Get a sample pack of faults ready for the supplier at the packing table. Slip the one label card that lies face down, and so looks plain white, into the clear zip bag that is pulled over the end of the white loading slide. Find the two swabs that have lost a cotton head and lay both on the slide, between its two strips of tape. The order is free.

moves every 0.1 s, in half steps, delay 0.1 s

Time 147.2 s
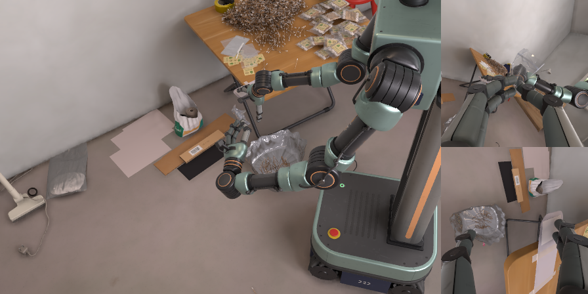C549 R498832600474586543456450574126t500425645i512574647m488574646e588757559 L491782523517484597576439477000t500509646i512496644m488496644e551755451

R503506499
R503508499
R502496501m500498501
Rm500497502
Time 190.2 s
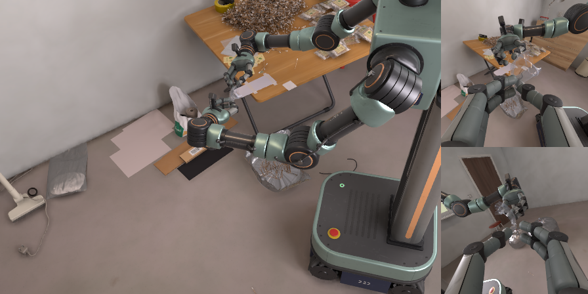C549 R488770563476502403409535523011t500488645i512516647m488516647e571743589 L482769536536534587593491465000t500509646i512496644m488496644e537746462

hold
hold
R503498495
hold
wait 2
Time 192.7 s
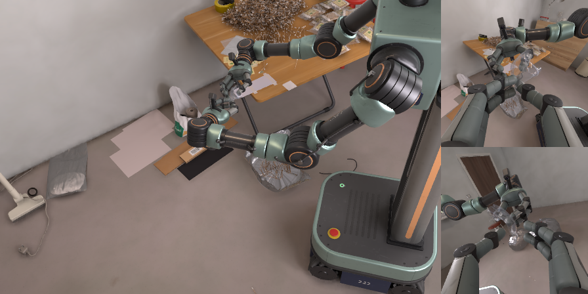C549 R485770550476502403409535523030t500476645i512523647m488523647e572746581 L482769536536534587593491465000t500509646i512496644m488496644e537746462

hold
hold
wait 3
R502498501
hold
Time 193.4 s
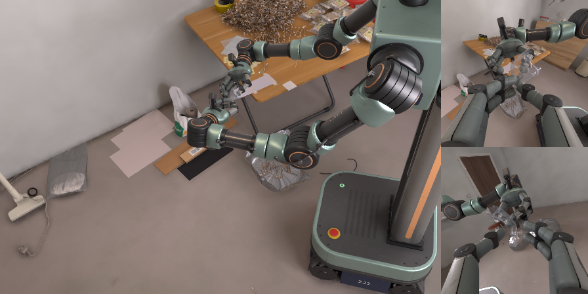C549 R485770549476502403409535523030t500476645i512523647m488523647e572746581 L482769536536534587593491465000t500509646i512496644m488496644e537746462

hold
hold
R503498495
R503500490
R502500492503498499500
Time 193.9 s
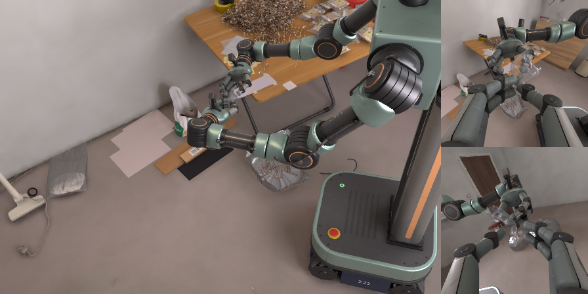C549 R485770548476502403409535523030t500476645i512523647m488523647e572746581 L482769536536534587593491465000t500509646i512496644m488496644e537746462

hold
R503498499500500500500
hold
Rt500509500i500491500m500492500
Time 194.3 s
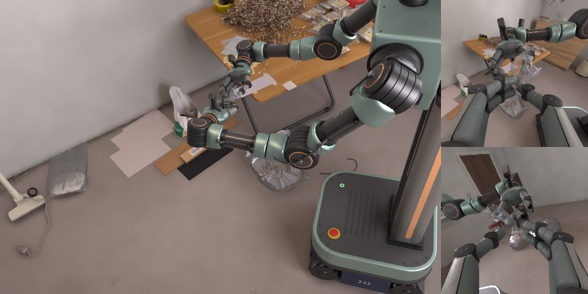C549 R486771548477503403409535523030t500476645i512523647m488523647e572746580 L482769536536534587593491465000t500509646i512496644m488496644e537746462

Rt500512501i500492501m500492501
Rt500512500i500491500m500491500
Ri500492499m500491499
Ri500494499
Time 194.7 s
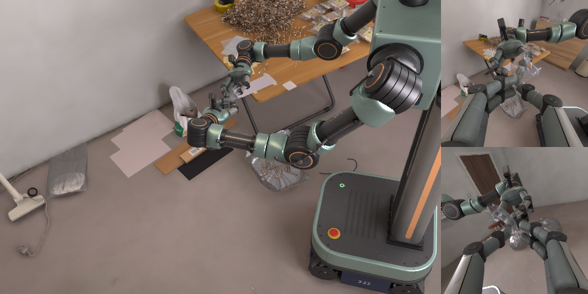C549 R486771548477503403409535523010t500488646i512515647m488515647e572746580 L482769536536534587593491465000t500509646i512496644m488496644e537746462

Rt500501500
hold
hold
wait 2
Rt500503499i500492497m500493497
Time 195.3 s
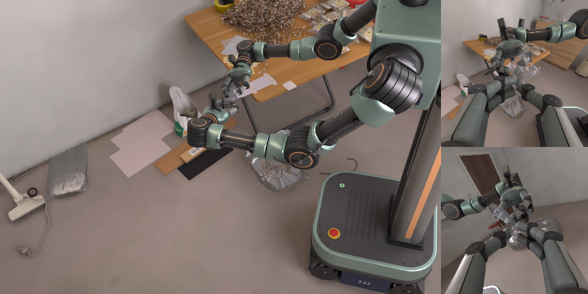C549 R485771548477503403409535523003t500489646i512510646m488510646e572746580 L482769536536534587593491465000t500509646i512496644m488496644e537746462

hold
Rt500503499i500494497
hold
hold
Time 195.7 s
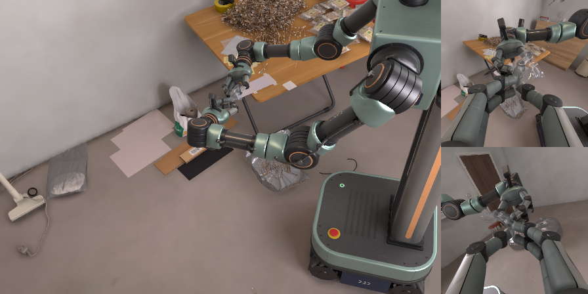C549 R485771548477503403409535523000t500491645i512505644m488504644e572746580 L482769536536534587593491465000t500509646i512496643m488496644e537746462

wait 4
Lt500507500i500488503m500488503
hold
Li500488503m500488503
hold
hold
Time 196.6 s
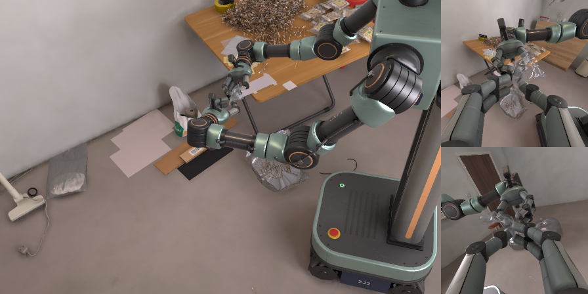C549 R485771548477503403409535523000t500491645i512504644m488504644e572746580 L482769536536534587593491465014t500515646i512484646m488484647e537746462

hold
Lm500499500
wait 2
L500496496
L498494492
L497492489
L496492484
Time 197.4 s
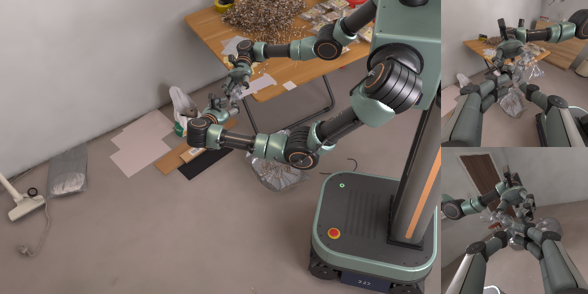C549 R486771548477503403409535523000t500491645i512504644m488504644e572746580 L481769535536534587593491465016t500516646i512483647m488482647e537746462

L492490477
L490488473
L489486471
L491486472
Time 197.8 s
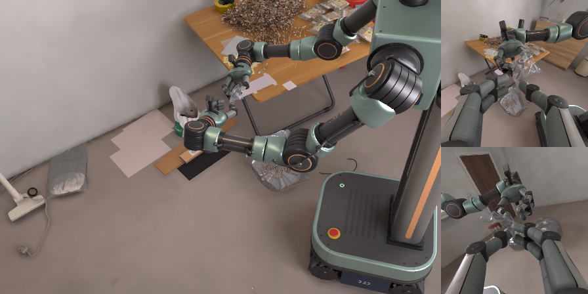C549 R485771548477503403409535523000t500491645i512504644m488504644e572746580 L480767531536534587593491465016t500516646i512483647m488482647e536746459

L494490483
hold
L501498498
hold
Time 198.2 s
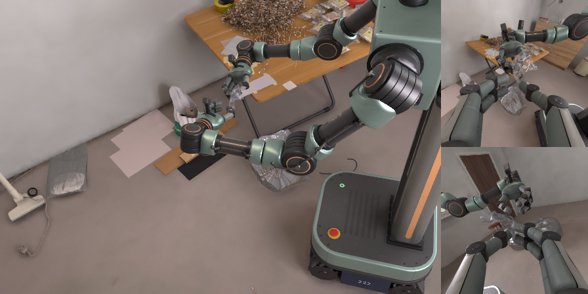C549 R485771548477503403409535523000t500491645i512504644m488504644e572746580 L478765527536534587593491465016t500516646i512483647m488482647e535745457

hold
hold
L504498500501498505500
L507498500506496513500
L513500498512494523500
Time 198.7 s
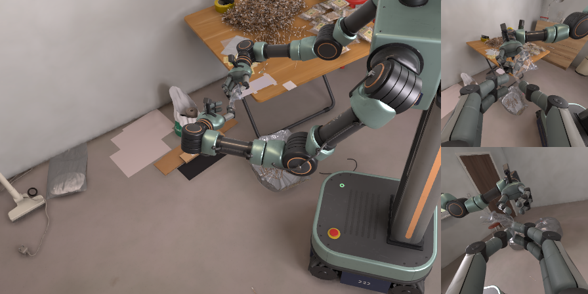C549 R485771548477503403409535523000t500491645i512504644m488504644e572746580 L478765527534534588594494466016t500516646i512483647m488482647e535746456

L515502497518490533500
L520500498523486541500
L523500497528484548500
L524502498531482555500
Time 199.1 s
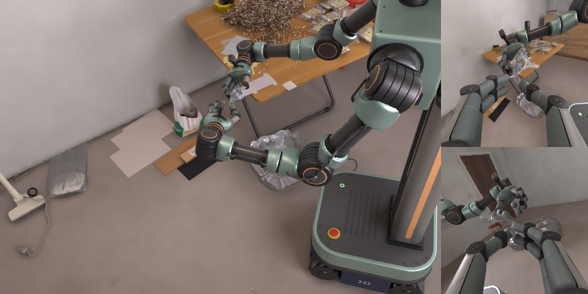C549 R486771548477503403409535523000t500491645i512504644m488504644e572746580 L481766527518529594594524475016t500516646i512483647m488482647e546753452

L526504499532480560500
L526504499534480561500
L526506499535480564500
L525506501533480563500
